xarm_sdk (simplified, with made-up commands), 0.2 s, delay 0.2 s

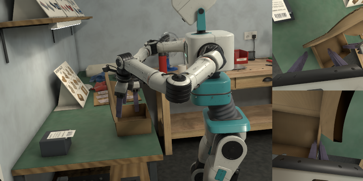R 432 -65 47, 0 0 -100, 18 -98 0, 9. L 466 209 149, 21 -36 -91, -11 -93 34, 90. Base. Camera 220 1477 568, 13 -96 -26, -99 -11 -8
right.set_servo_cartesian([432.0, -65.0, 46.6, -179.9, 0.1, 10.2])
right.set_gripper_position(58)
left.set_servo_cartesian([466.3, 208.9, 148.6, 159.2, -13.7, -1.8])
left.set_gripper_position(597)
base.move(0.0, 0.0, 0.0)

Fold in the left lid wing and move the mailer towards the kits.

right.set_servo_cartesian([432.0, -65.0, 46.5, -180.0, 0.1, 10.2])
right.set_gripper_position(0)
left.set_servo_cartesian([520.0, 201.1, 162.4, 155.4, -17.7, -3.4])
left.set_gripper_position(841)
base.move(-0.1, 0.0, 0.0)
